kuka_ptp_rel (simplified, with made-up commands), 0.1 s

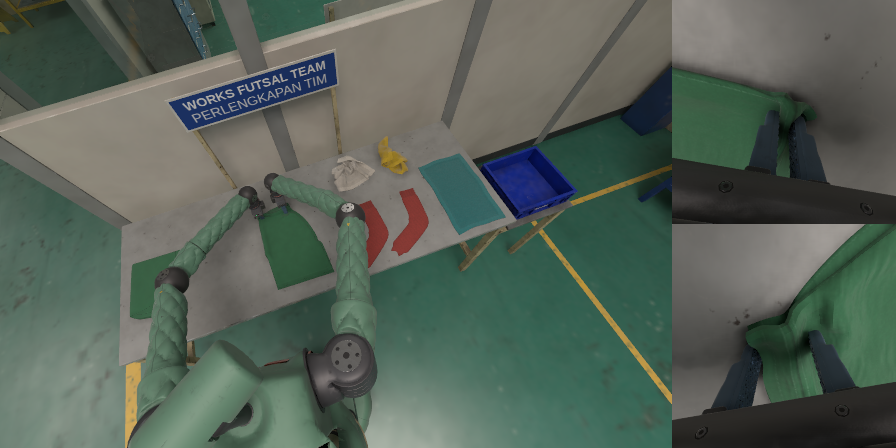R joints 73 23 -92 58 86 -80 -54, 951 -162 816, -13 1 -99, -99 1 13, 46. L joints 69 11 -84 57 71 -80 -43, 948 -32 822, 1 0 -100, 100 -1 1, 11. Torso joints 768. Base. Camera 45 -273 2160, 46 -8 -88, -33 -94 -9

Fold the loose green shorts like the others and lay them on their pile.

R: PTP_REL {A1 0.05, A2 -0.06, A3 -0.07, A4 -0.02, A5 -0.09, A6 -0.11, A7 0.07}
R: GRIP(36.5)
L: GRIP(6.7)
